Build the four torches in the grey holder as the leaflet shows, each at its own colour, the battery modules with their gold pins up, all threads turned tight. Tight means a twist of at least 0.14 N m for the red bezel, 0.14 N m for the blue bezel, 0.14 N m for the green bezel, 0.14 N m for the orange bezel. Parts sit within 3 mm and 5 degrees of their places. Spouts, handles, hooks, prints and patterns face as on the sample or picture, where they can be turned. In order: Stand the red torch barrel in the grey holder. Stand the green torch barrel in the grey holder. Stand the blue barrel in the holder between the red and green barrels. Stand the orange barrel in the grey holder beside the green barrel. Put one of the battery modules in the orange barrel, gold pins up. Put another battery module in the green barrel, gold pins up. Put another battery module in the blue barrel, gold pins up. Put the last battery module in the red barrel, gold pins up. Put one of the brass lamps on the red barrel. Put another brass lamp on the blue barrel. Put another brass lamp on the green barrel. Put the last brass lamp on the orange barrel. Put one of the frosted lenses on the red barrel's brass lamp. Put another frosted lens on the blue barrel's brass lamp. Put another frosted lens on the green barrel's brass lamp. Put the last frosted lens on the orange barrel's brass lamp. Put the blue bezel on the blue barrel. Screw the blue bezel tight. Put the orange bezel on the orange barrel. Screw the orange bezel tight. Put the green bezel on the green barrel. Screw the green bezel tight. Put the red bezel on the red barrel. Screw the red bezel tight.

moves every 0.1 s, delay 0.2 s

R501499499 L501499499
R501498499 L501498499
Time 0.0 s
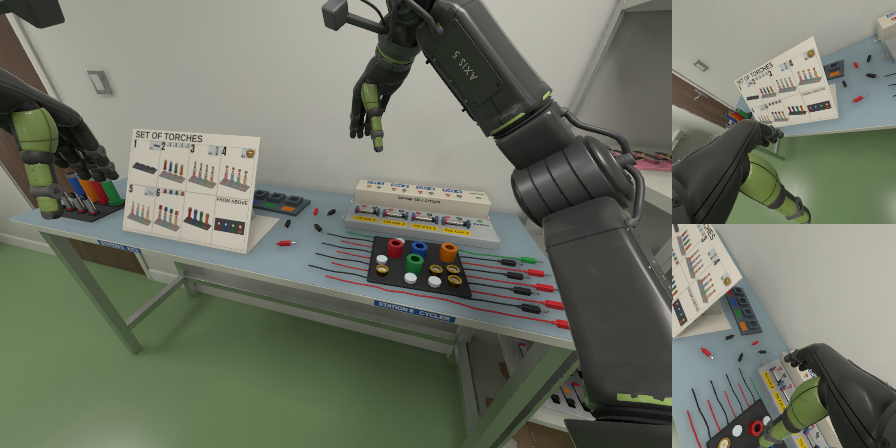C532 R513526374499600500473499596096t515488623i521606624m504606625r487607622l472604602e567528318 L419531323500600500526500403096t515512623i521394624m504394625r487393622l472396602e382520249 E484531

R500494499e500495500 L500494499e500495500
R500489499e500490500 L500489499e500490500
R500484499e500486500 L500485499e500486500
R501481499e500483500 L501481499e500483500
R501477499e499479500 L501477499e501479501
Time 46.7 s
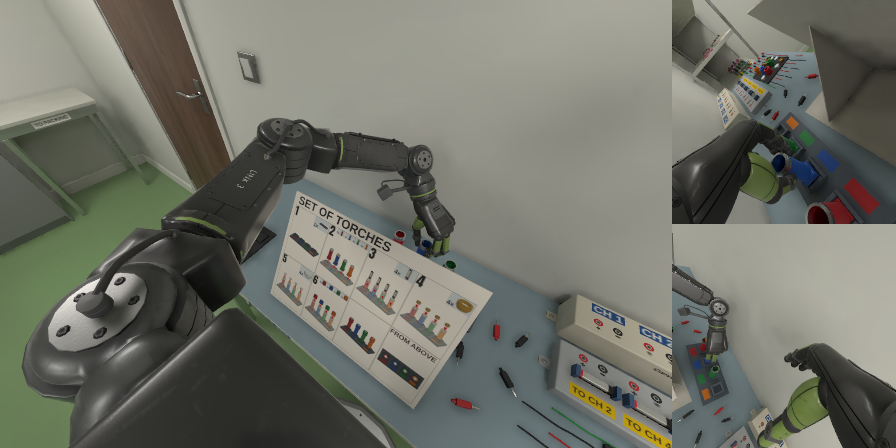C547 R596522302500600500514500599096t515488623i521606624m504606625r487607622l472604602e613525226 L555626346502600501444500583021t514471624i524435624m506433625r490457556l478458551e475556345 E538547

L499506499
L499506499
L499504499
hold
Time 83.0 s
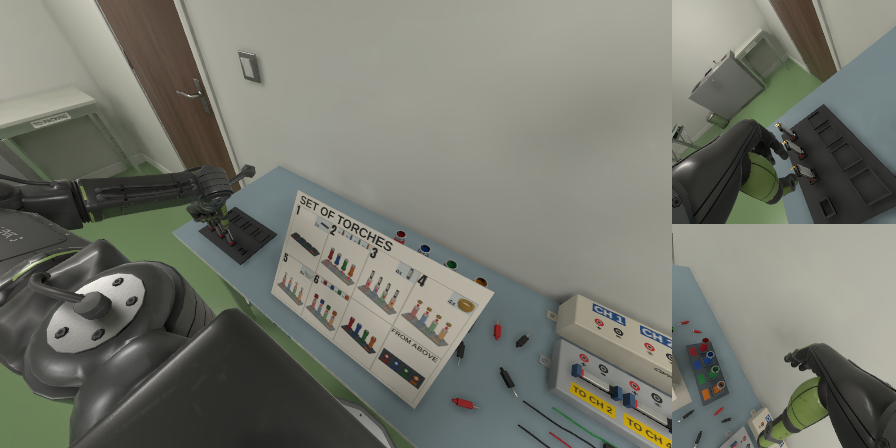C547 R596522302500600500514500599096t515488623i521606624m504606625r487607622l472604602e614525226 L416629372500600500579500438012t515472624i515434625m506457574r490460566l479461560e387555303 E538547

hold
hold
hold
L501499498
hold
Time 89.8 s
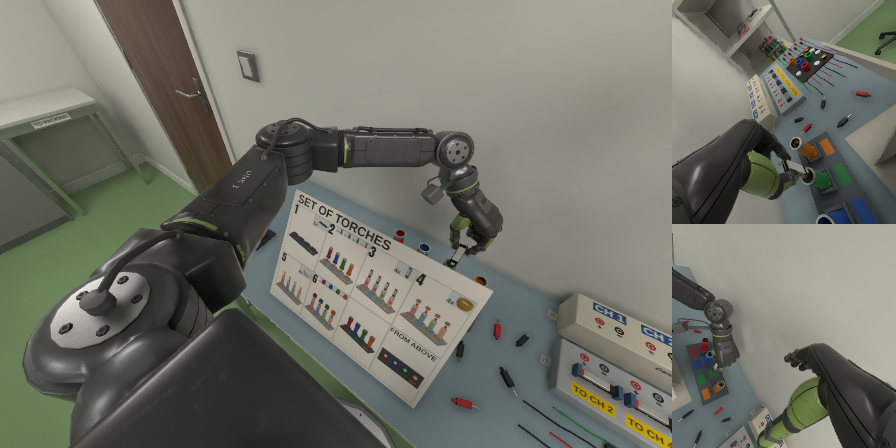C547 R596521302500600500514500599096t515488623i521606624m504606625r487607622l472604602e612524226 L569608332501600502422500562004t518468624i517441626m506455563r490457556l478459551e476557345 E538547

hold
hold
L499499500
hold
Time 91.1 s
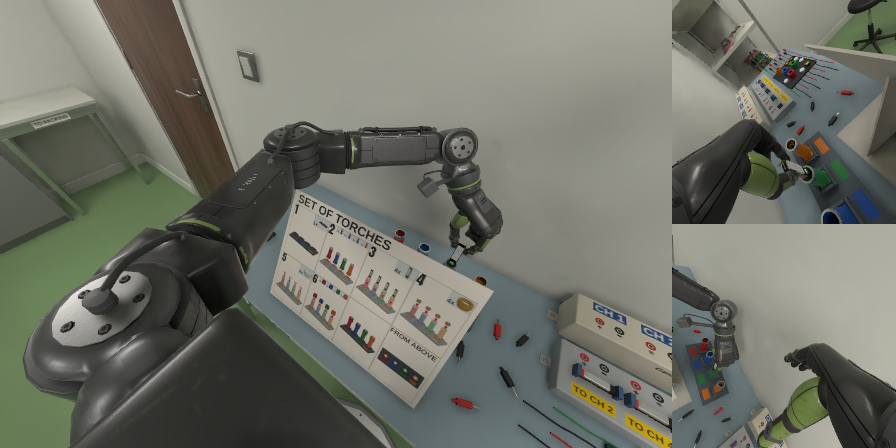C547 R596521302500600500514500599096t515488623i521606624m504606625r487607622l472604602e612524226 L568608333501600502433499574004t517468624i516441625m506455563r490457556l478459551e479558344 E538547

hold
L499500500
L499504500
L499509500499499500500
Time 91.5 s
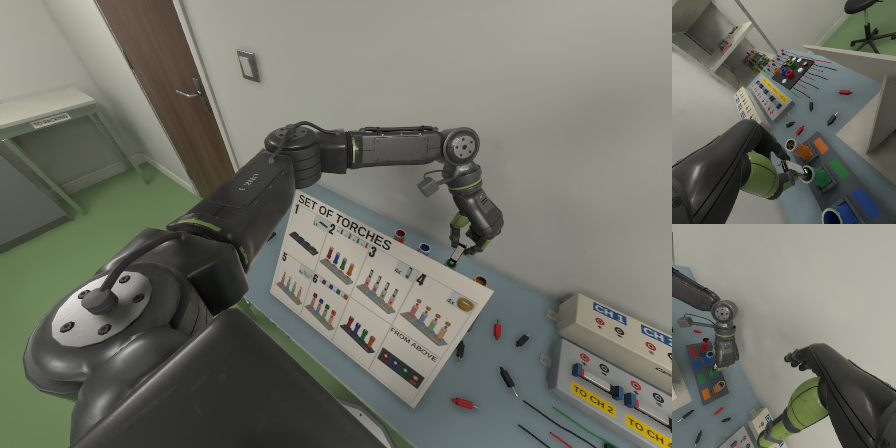C547 R596521302500600500514500599096t515488623i521606624m504606625r487607622l472604602e613524226 L569608333501600503434498575004t517467624i516441625m506455563r490457556l478459551e480558344 E538547

hold
hold
L499499499
Lt500485495
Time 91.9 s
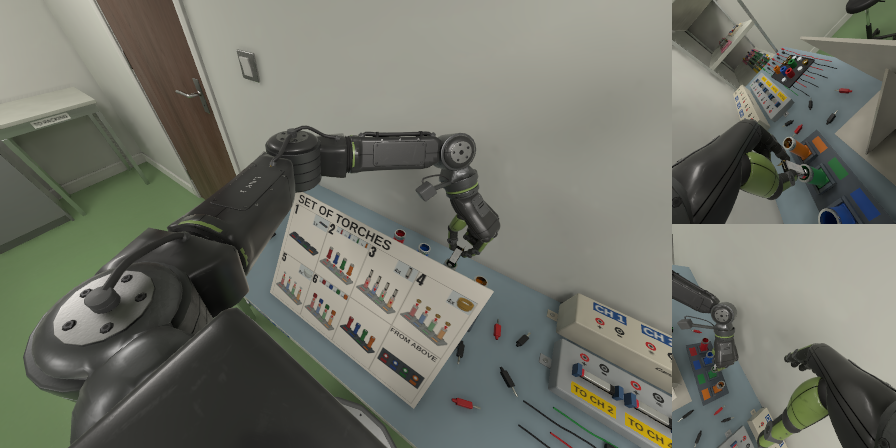C547 R596521302500600500514500599096t515488623i521606624m504606625r487607622l472604602e612524226 L569611333501600502433499574004t517467624i516441625m506455563r490457556l478459551e480560343 E538547

hold
hold
L498502500500499499500
L498506500500498499500
L498512499e500504499
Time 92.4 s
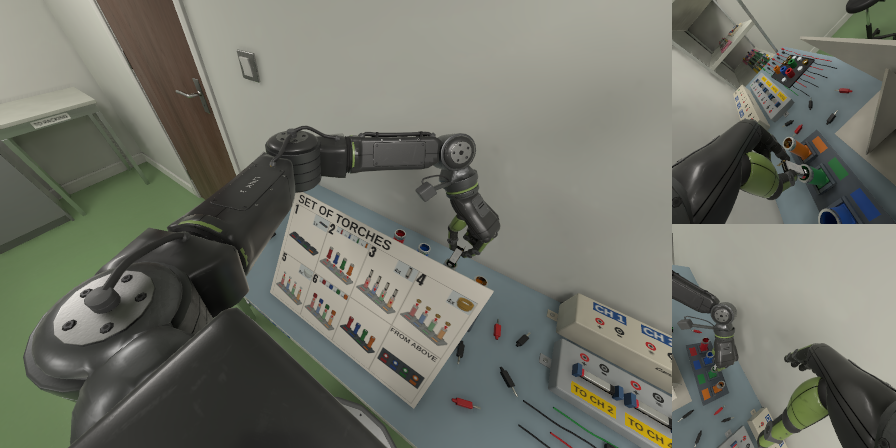C547 R596521302500600500514500599096t515488623i521606624m504606625r487607622l472604602e613524226 L569611333501600502433499574004t516467624i516441625m506455563r490457556l478459551e480560344 E538547

L499518498e503506498
L500519499
L499518499
L499508499
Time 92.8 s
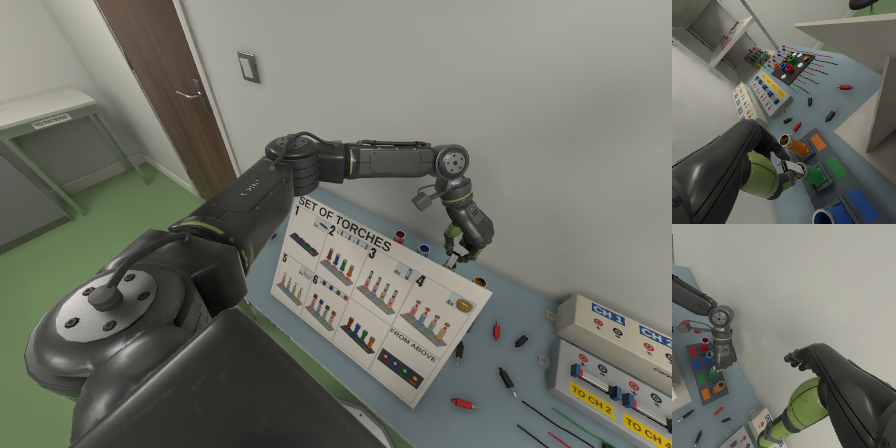C547 R596522302500600500514500599096t515488623i521606624m504606625r487607622l472604602e613525226 L568617333502600502432500573004t516467624i516441625m506455563r490457556l478459551e479563343 E538547

Lt500485495
hold
L499499499
Lt500488496i502512496
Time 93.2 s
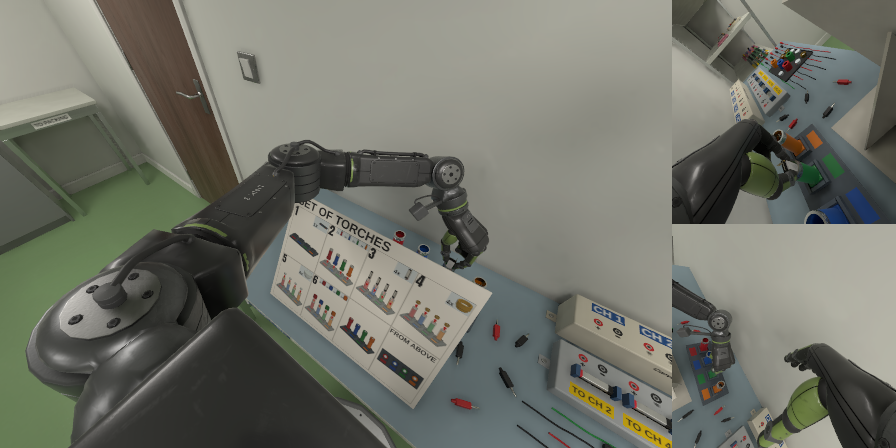C547 R596522302500600500514500599096t515488623i521606624m504606625r487607622l472604602e613525226 L568622333502600502432500573004t516467624i516441625m506455563r490457556l478459551e479566343 E538547

Lt500496499i501504499
Lt501501500i500499500
Lt501503500i500497500
L498497500500499500500t500505500i499496500
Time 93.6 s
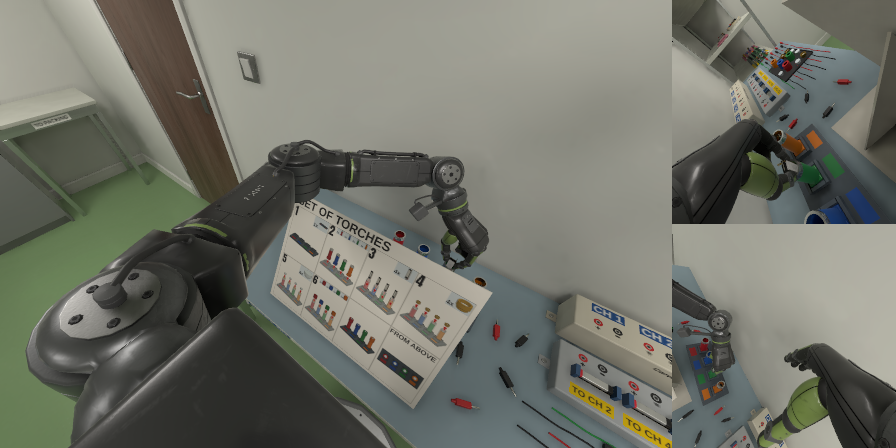C547 R596522302500600500514500599096t515488623i521606624m504606625r487607622l472604602e613525226 L569622333502600502432500573005t515468624i516441625m506455563r490457556l478459551e479566343 E538547

L495489503500496500500
L489480508500491500500t500501500i500497500m500501503r500502502l500501501
L478475517500481500500i500498500m500502504r500501504l501503503
L466474525500471500500m500501507r500503504l501502505e453478510
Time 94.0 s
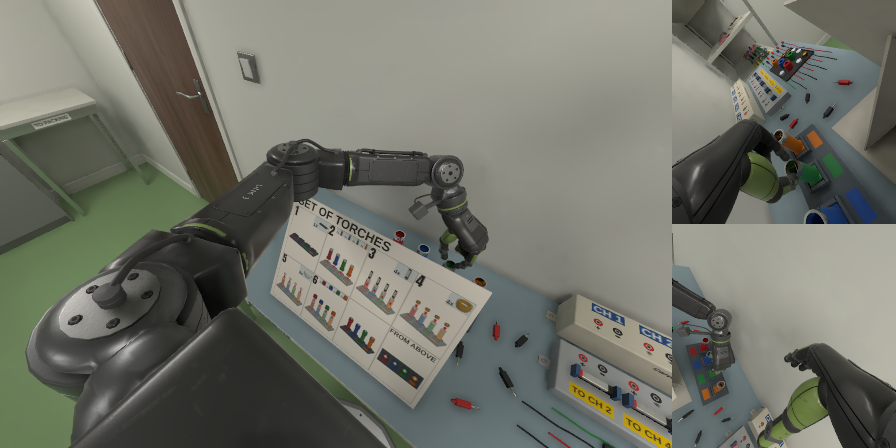C547 R596522302500600500514500599096t515488623i521606624m504606625r487607622l472604602e613525226 L568621333502600502430500571012t515473624i515436626m506455563r490457556l478459551e478565343 E538547

L458476528500466500500r500501506l500501503
L454477527499464500500m500500503l500500502
L451476524499464500500m500500502r500500504l500500502
L448477520499465500500m500500502
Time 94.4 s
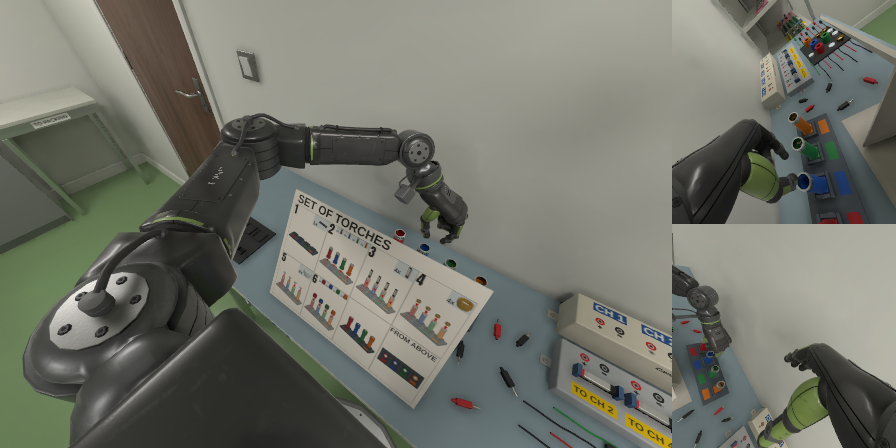C547 R596521302500600500514500599096t515488623i521606624m504606625r487607622l472604602e612524226 L555609344500600503408499539012t516472624i515434626m506457570r490460561l478461556e458555347 E538547

L446476515500466500500m500500502r500500502l501500502
L444475512499467501500m500500502e448488482
L444473512499468501500m500500502l500500502
L445473514500468501500m500499502
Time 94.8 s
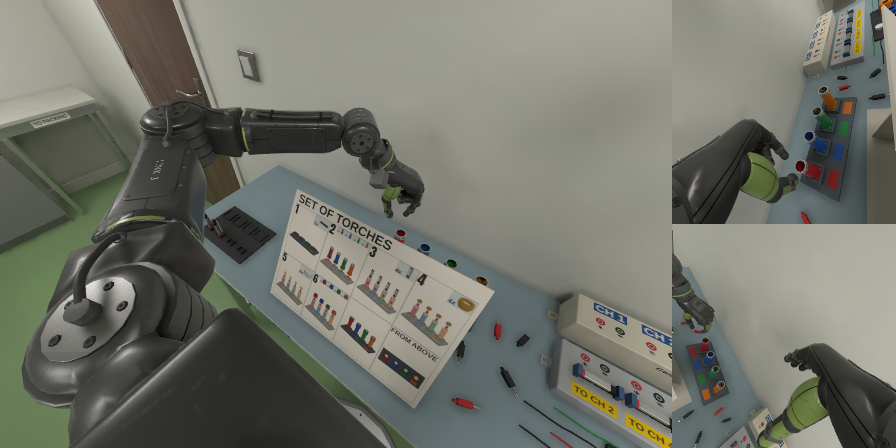C547 R596521302500600500514500599096t515488623i521606624m504606625r487607622l472604602e613524226 L532599353500600502401500487011t516472624i515434626m507457572r490460565l479461558e433548343 E538547

L447473518500468501500
L449472522499467500500
L450475525499466500500
L448479527499465501500
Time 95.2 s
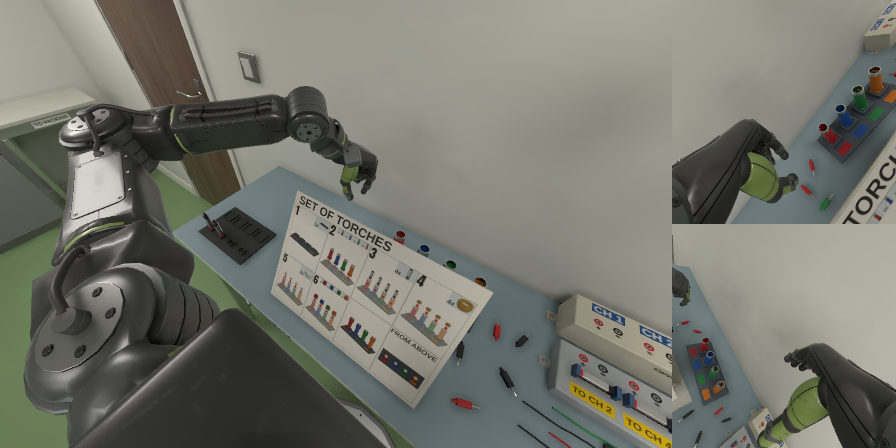C547 R596522302500600500514500599096t515488623i521606624m504606625r487607622l472604602e614525226 L508589360499600502419500441012t516472624i515434626m507456574r490460566l478461560e413548333 E538547

L446490525499466501500
L443501521500466501500
L443515513500469501500
L444525506500473501500
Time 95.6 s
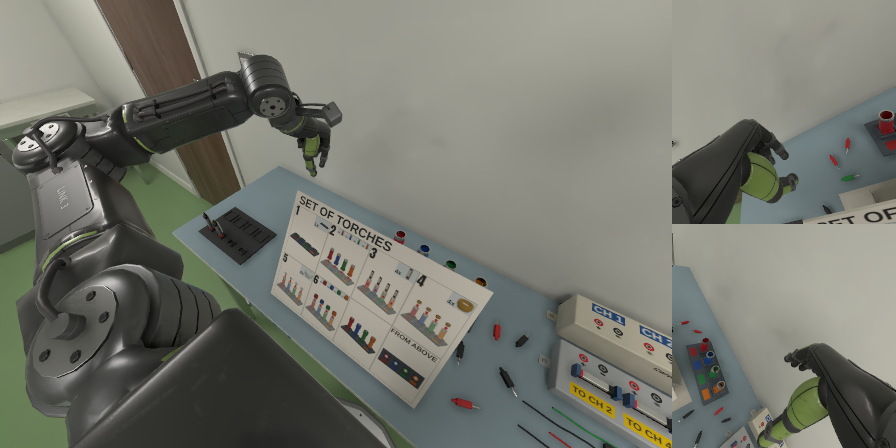C547 R596522302500600500514500599096t515488623i521606624m504606625r487607622l472604602e613525226 L485581372500600500459500409012t516472624i515434626m507456575r490460566l478461560e404549326 E538547

L446532502500476501500
Re500501501 L449534499500477501500e482512474
L449534498500477501500
L448533498500477500500
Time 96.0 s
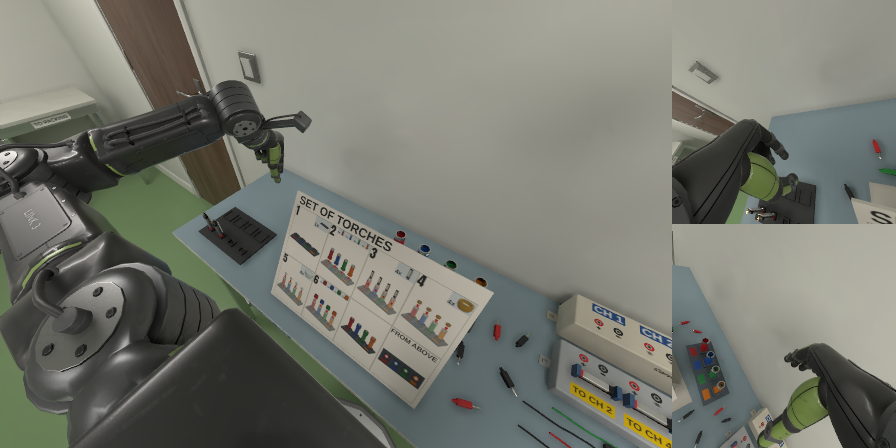C547 R596522302500600500514500599096t515488623i521606624m504606625r487607622l472604602e614525226 L461591377500600500500500400012t516472624i515434626m507456575r490460566l478461560e394554315 E538547

L446532499500476500500
L445529500500475500500
L444527502500474500500
L445526504500473501500
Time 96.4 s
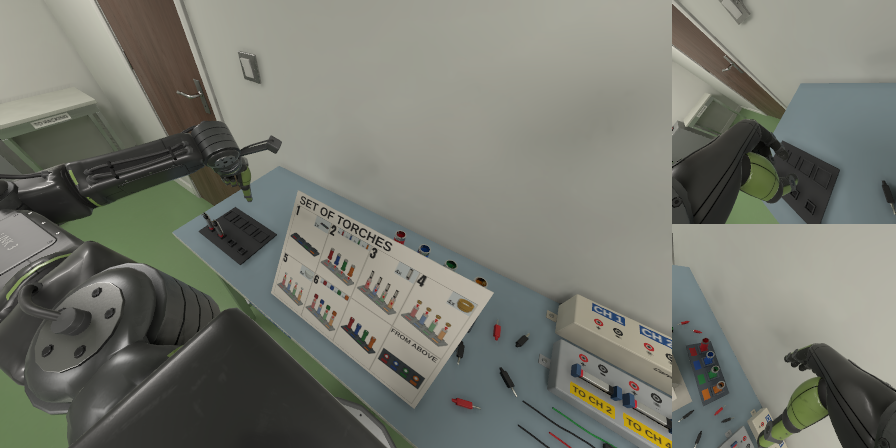C547 R596522302500600500514500599096t515488623i521606624m504606625r487607622l472604602e614525226 L438607377500600500535500406012t516472624i515434626m507456575r490460566l478461560e387558304 E538547

L449528504501474501500e500502499
L457530504501477500500e501503502
L473526503501486500500e503502506
L488520500500494501500
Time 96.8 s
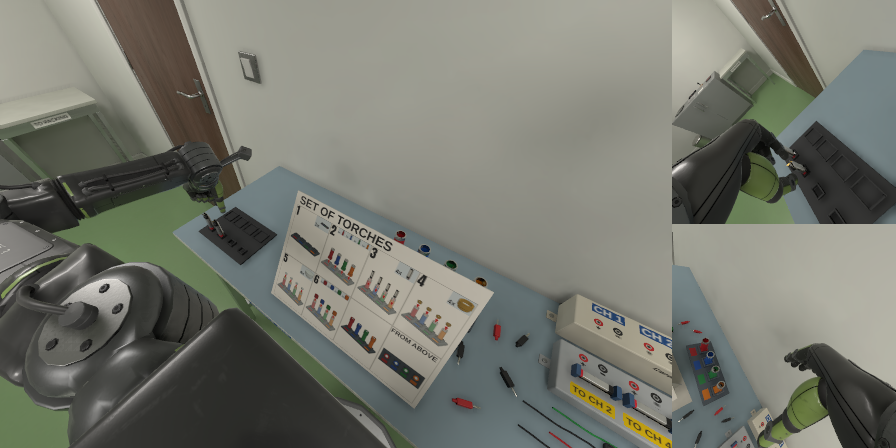C547 R596522303500600500514500599096t515488623i521606624m504606625r487607622l472604602e614525226 L414620379500600499569500428012t516472624i515434626m507456575r490460566l478461560e386558300 E538547

L497511499
L500502498
hold
hold
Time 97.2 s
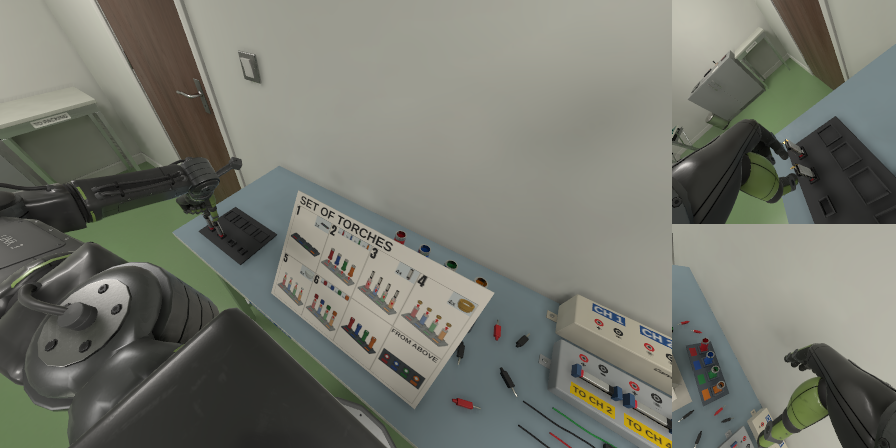C547 R596522302500600500514500599096t515488623i521606624m504606625r487607622l472604602e614525226 L406629380500600500579500438012t516472624i515434626m507456575r490460566l478461560e387558302 E538547

hold
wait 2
L502498499
hold
hold
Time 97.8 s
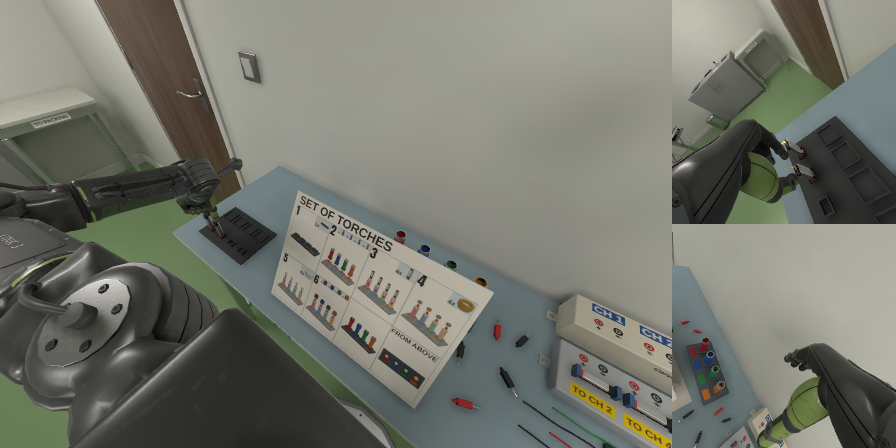C547 R596522302500600500514500599096t515488623i521606624m504606625r487607622l472604602e614525226 L406629380500600500579500438012t516472624i515434626m507456575r490460566l478461560e387558302 E538547

hold
L500508499
L501517500500499500500
L501518500
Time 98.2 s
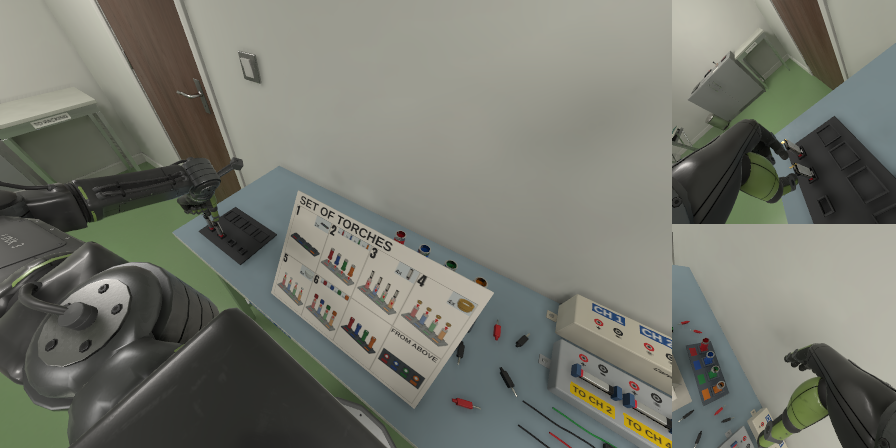C547 R596522302500600500514500599096t515488623i521606624m504606625r487607622l472604602e614525226 L407630380500600500579500438012t516472624i515434626m507456575r490460566l478461560e387558302 E538547

L500515499
L500507498
L500501498
hold
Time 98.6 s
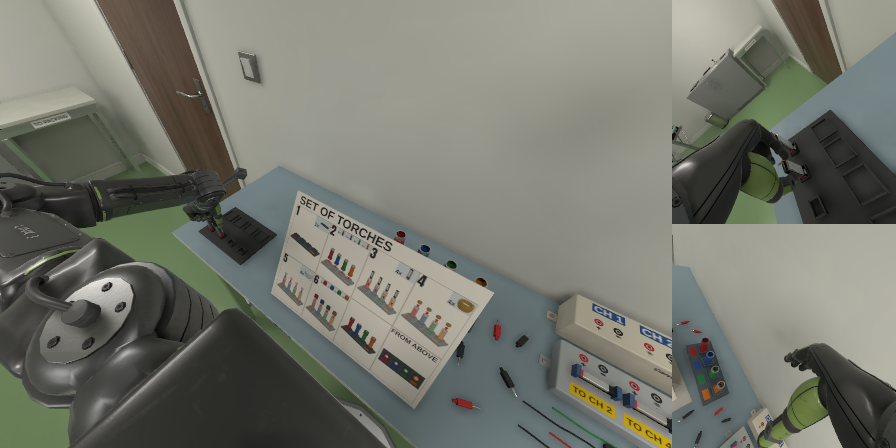C547 R596522302500600500514500599096t515488623i521606624m504606625r487607622l472604602e614525226 L407637380500600499579500439012t516472624i515434626m507456575r490460566l478461560e388557305 E538547

hold
Lt499495500i500506500
hold
Lt500495500i501506500
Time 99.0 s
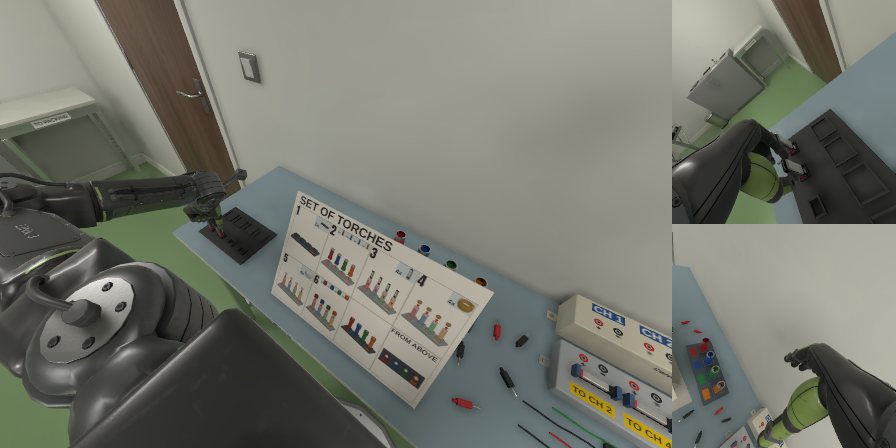C547 R596522302500600500514500599096t515488623i521606624m504606625r487607622l472604602e614525226 L407638380500600500579500439011t516472624i515434626m507456575r490460566l478461560e389557306 E538547

Lt501500500
Lt501494498i501507497m500500499r500500499l501500499
Lt501488496i502513495m500500497r500500497l501500497
Lt501483494i502515494
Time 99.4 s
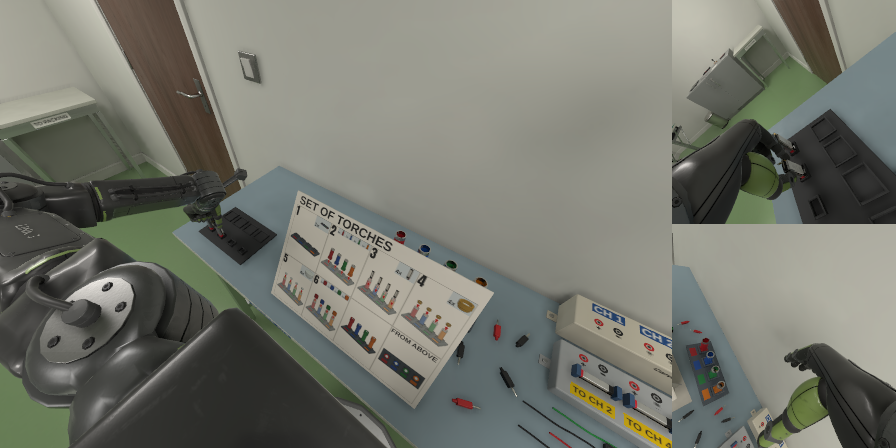C547 R596522302500600500514500599096t515488623i521606624m504606625r487607622l472604602e614525226 L407638380500600500579500439006t515469625i516440626m507456575r490460566l478461560e389557306 E538547

L500497499t501484495m500500497r500500497l501500497
L500494499m500500497r500500497l501499497
L500489498m500500497
L500484498m500500497r500500497l500500498
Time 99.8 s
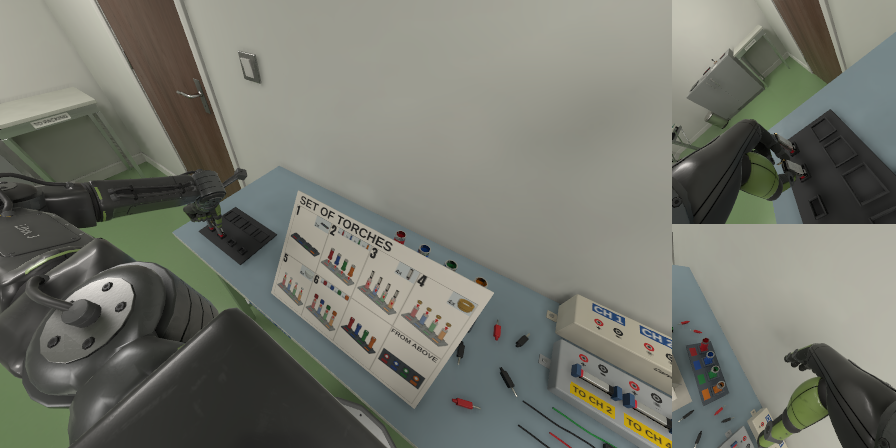C547 R596522302500600500514500599096t515488623i521606624m504606625r487607622l472604602e614525226 L407637380500600500579500439004t515467624i516441625m507456571r491460562l479461556e389557306 E538547

L501483499m500500497l500500498
L501488499m500500497r499500497l500500498
hold
Lm500500497r500499498l500499499
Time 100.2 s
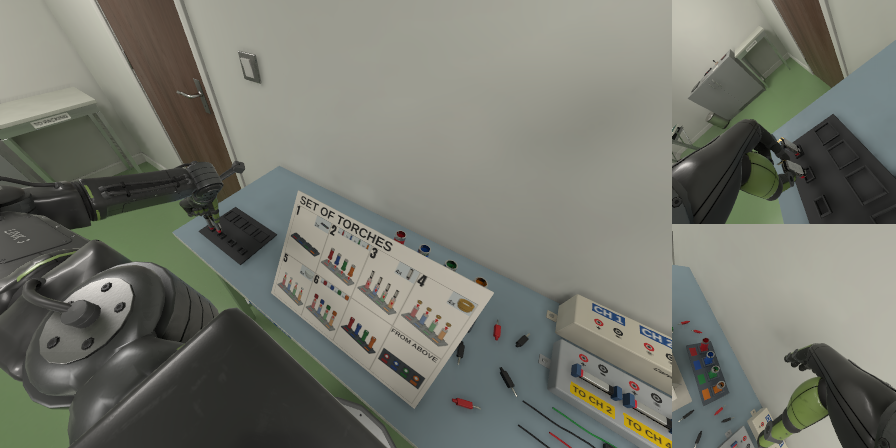C547 R596522302500600500514500599096t515488623i521606624m504606625r487607622l472604602e614525226 L407631380500600500579500439004t515467624i516441625m507456567r491460559l479460553e387557304 E538547

hold
L501497499500501500500
L506490498500505500500m500499498r499499499l500499499
L514483498500510500500
L526480499500519500500e497504493
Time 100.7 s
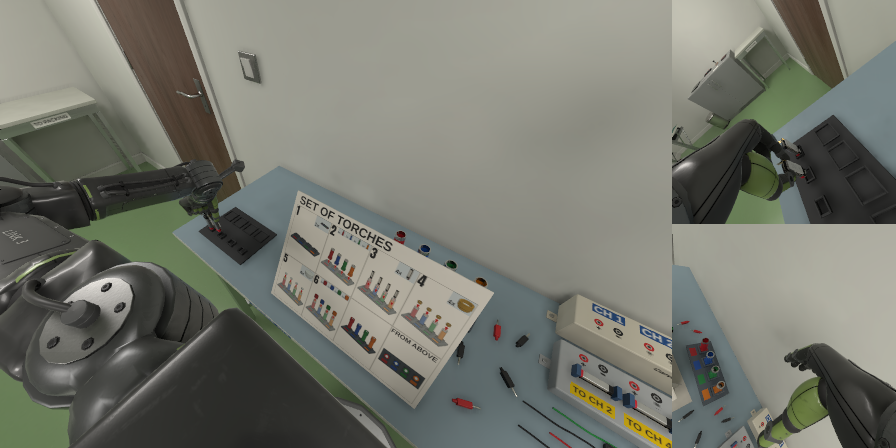C547 R596522302500600500514500599096t515488623i521606624m504606625r487607622l472604602e614525226 L407631380500600499579500438004t515467624i516441625m507456564r491459557l479459552e387557303 E538547

L537479500500528500500t502485495r500498499
L543479500500532500500
L546481499500534500500
L547481500500535499500
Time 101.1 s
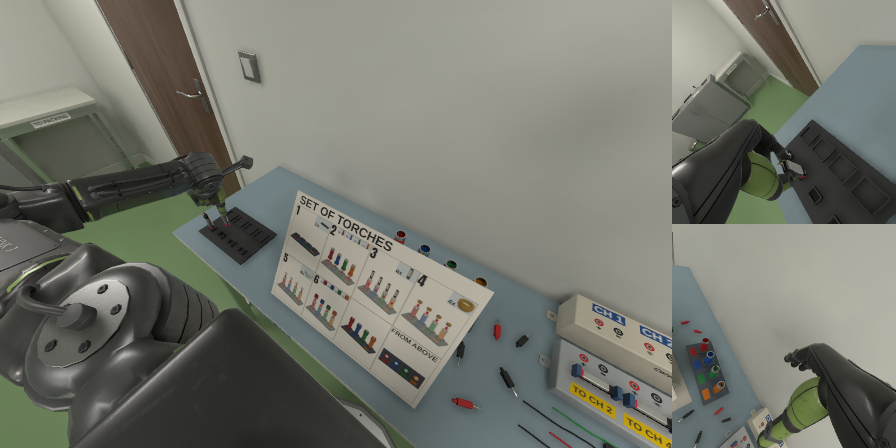C547 R596522302500600500514500599096t515488623i521606624m504606625r487607622l472604602e614525226 L418623380500600499559500419005t515467624i516441625m507455562r490458556l478459551e386558300 E538547

L547481501500535499500
L548480502500535500500
L550478501500535500500
L549478501500534500500
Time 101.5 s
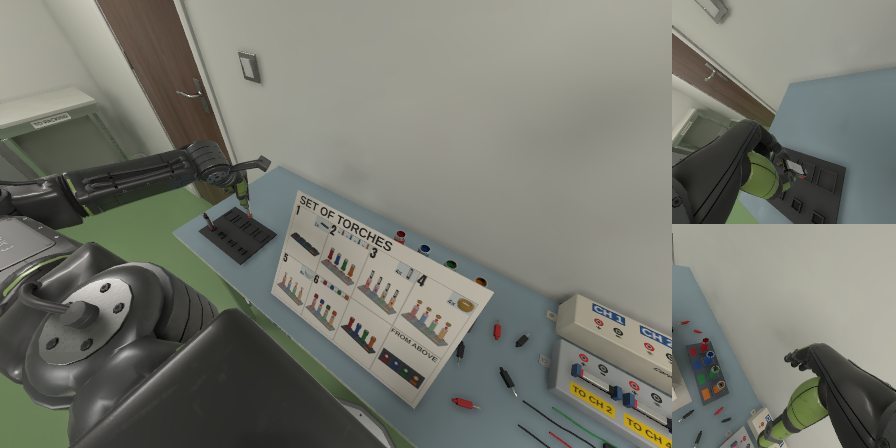C547 R596522303500600500514500599096t515488623i521606624m504606625r487607622l472604602e614525226 L438615381500600500510500400004t515467624i516441625m507455562r490457556l478459551e387557302 E538547

L549479501500535500500
L549480500500535500500
L550481498500535500500
L550483495500535500500
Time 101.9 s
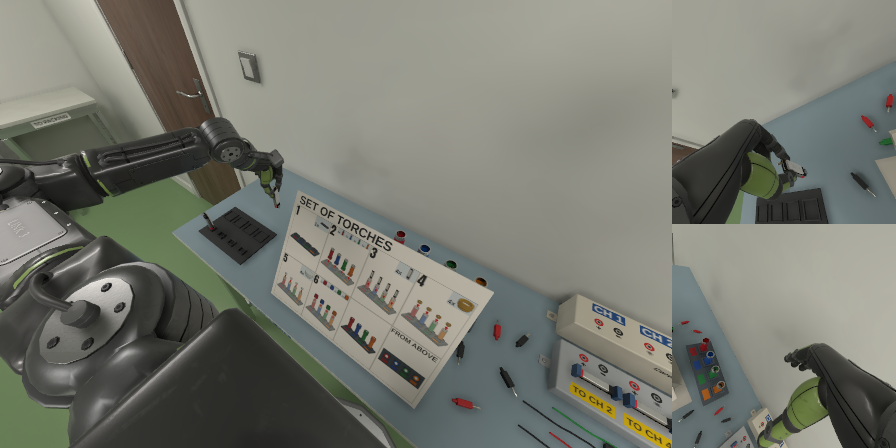C547 R596522303500600500514500599096t515488623i521606624m504606625r487607622l472604602e614525226 L460606382499600500458499409004t515467624i516441625m507455562r490457556l478459551e391555311 E538547

L551486492500534500500
L553489489500535499500
Re500501501 L554493485500534500500e534490530
L556497480500532500500e537489529
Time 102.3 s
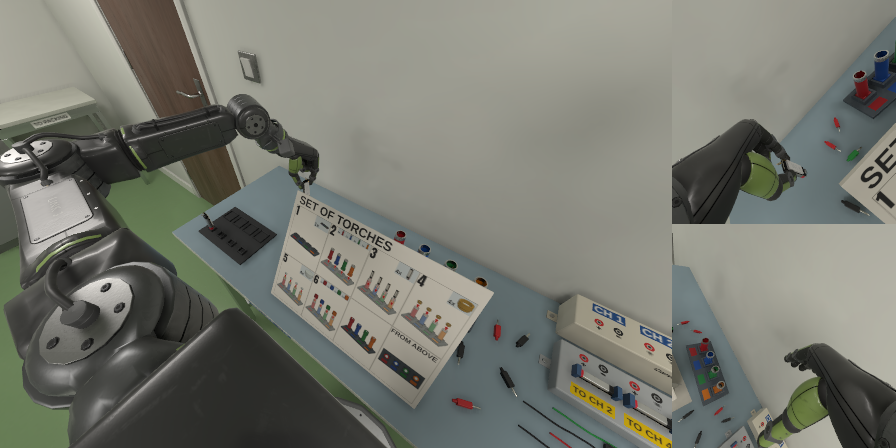C547 R596522302500600500514500599096t515488623i521606624m504606625r487607622l472604602e614525226 L482599380498600500418499443004t515467624i516441625m507455562r490457556l478459551e401552323 E538547

L555501475500529500500e538492526
L553506471500526500500e538498523
L552508470500523499500e541498521
L551508469500523499500
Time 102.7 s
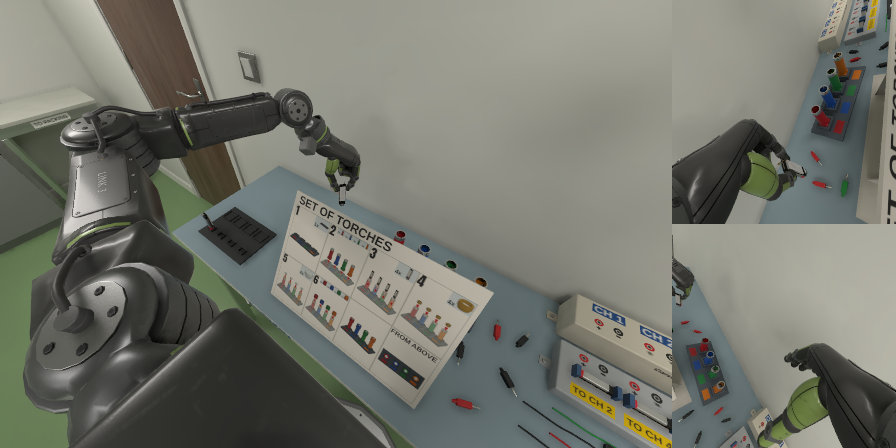C547 R596522302500600500514500599096t515488623i521606624m504606625r487607622l472604602e613525226 L506598372498600500401498489004t515467624i516441625m507455562r490457556l478459551e417549335 E538547

L551508469501523500500
L552507470501524500500
L552506470500526500500
L550506473500525500500e560507507
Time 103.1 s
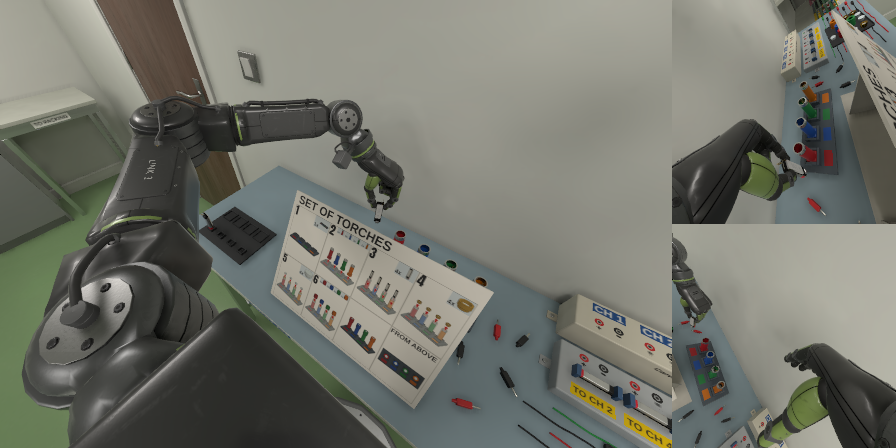C547 R596522302500600500514500599096t515488623i521606624m504606625r487607622l472604602e613525226 L529602359499600501403498525004t515467624i516441625m507455562r490457556l478459551e436548344 E538547

L546507476500523499500e557506502
Re500498498 L532508483500517499500
L516510490500510500500
L506505495
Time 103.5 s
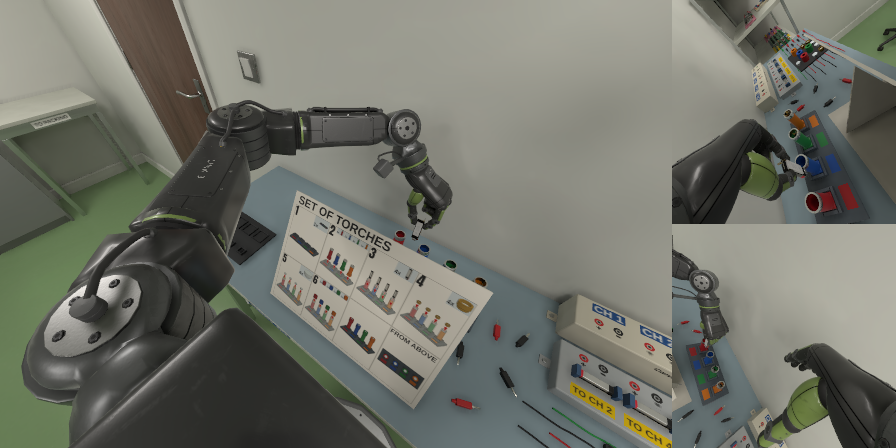C547 R596522302500600500514500599096t515488623i521606624m504606625r487607622l472604602e613525226 L551605347499600501419499559004t515467624i516441625m507455562r490457556l478459551e461551347 E538547

L500501498501501499500
hold
L499499500500500500500
hold
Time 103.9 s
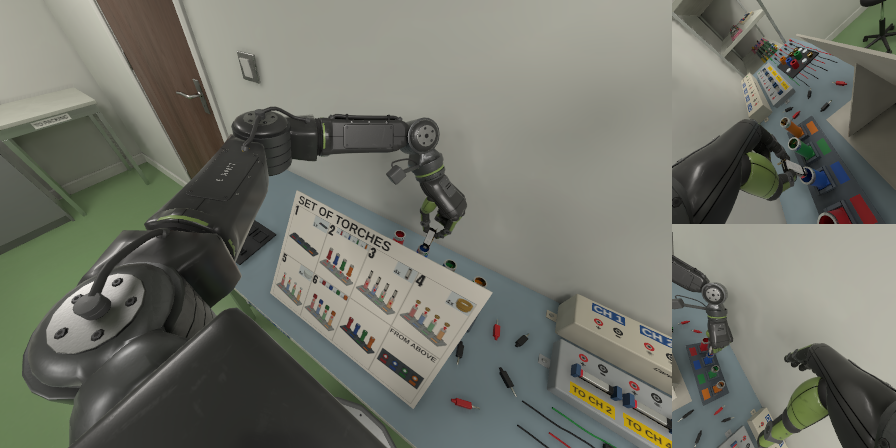C547 R596522302500600500514500599096t515488623i521606624m504606625r487607622l472604602e613524225 L556609345500600502425499567004t515467624i516441625m507455562r490457556l478459551e467553347 E538547

hold
hold
hold
L498499499
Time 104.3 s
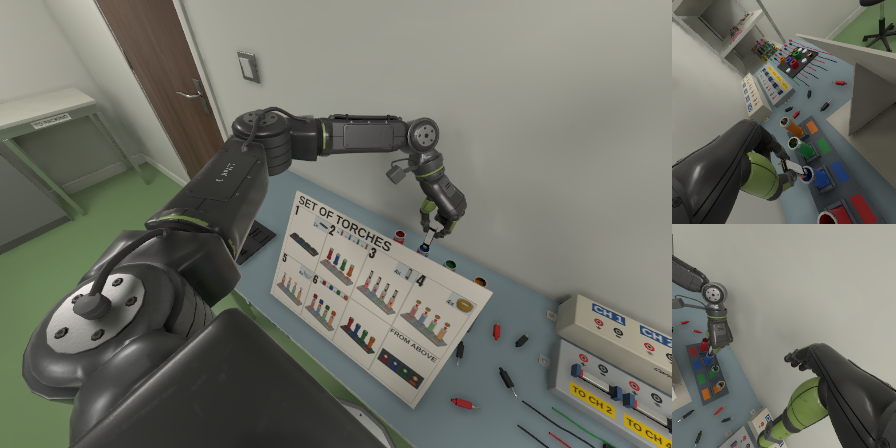C547 R596522302500600500514500599096t515488623i521606624m504606625r487607622l472604602e613524225 L556609345500600502425499567004t515467624i516441625m507455562r490457556l478459551e467553346 E538547

hold
L498499499
hold
hold
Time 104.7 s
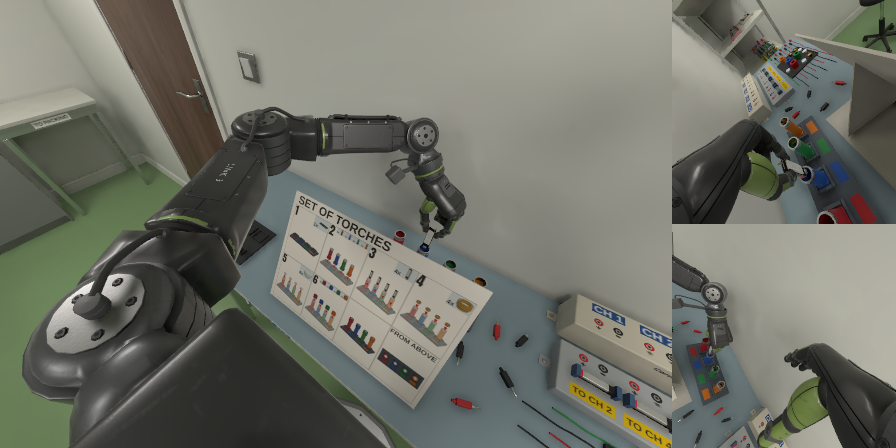C547 R596522302500600500514500599096t515488623i521606624m504606625r487607622l472604602e613524225 L556609345500600502425499567004t515467624i516441625m507455562r490457556l478459551e467553347 E538547

hold
L500500500
L500501501500501499500
L499501500
hold
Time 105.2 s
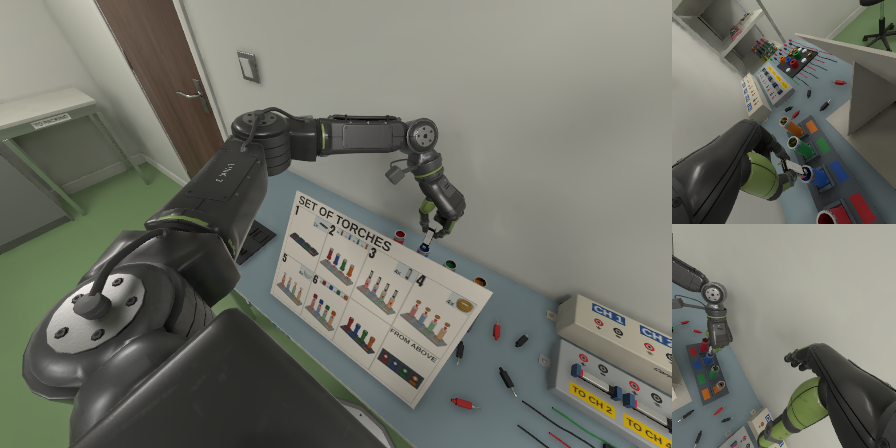C547 R596522302500600500514500599096t515488623i521606624m504606625r487607622l472604602e613524225 L556609345500600502426499567004t515467624i516441625m507455562r490457556l478459551e467553347 E538547

hold
L500502499499499500500
L500506499
L500505498
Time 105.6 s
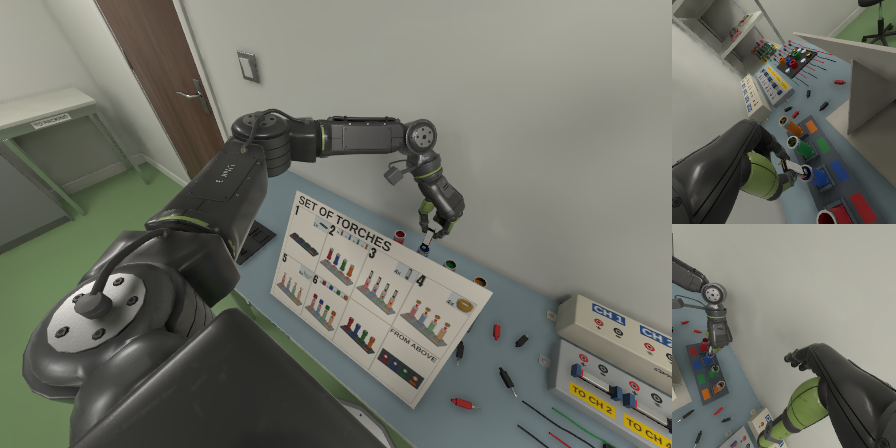C547 R596522302500600500514500599096t515488623i521606624m504606625r487607622l472604602e613524225 L555610345500600501426499567004t515467624i516441625m507455562r490457556l478459551e467554347 E538547

hold
hold
hold
L499502499
L499507500501501500500
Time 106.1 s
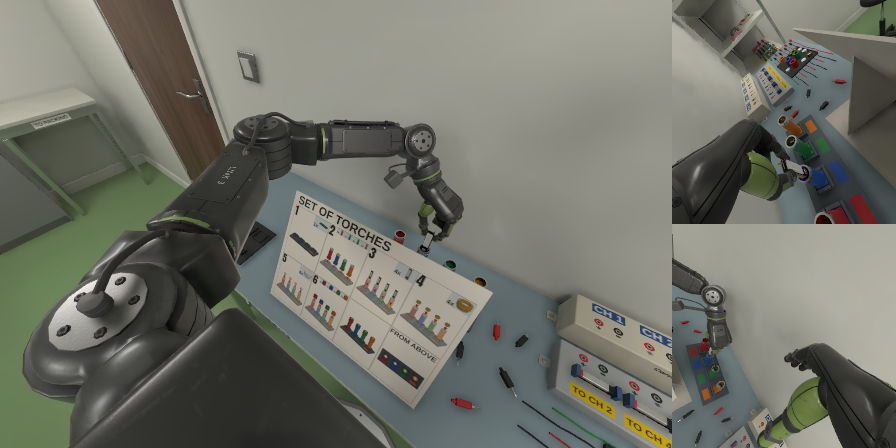C547 R596522302500600500514500599096t515488623i521606624m504606625r487607622l472604602e613524225 L556612345500600501426500567004t515467624i516441625m507455562r490457556l478459551e467555346 E538547

L499513500
L499518499
L499519498
L499515498
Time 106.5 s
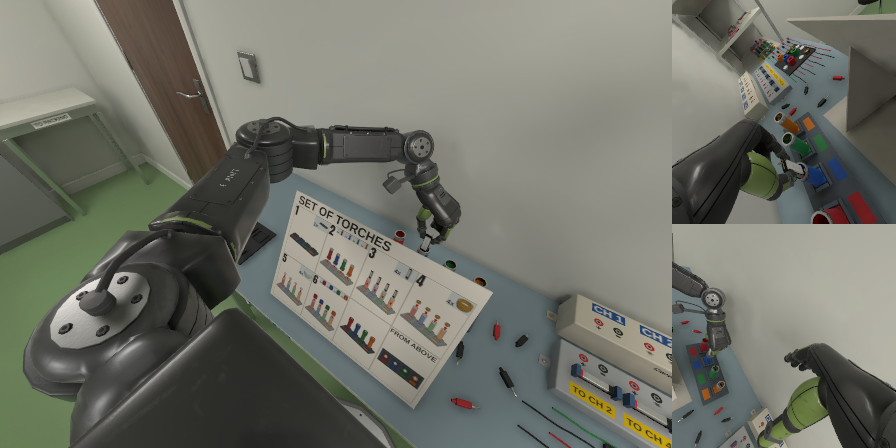C547 R596522302500600500514500599096t515488623i521606624m504606625r487607622l472604602e613524225 L556616345500600501426499567004t515467624i516441625m507455562r490457556l478459551e467557346 E538547

L499508499
hold
hold
hold
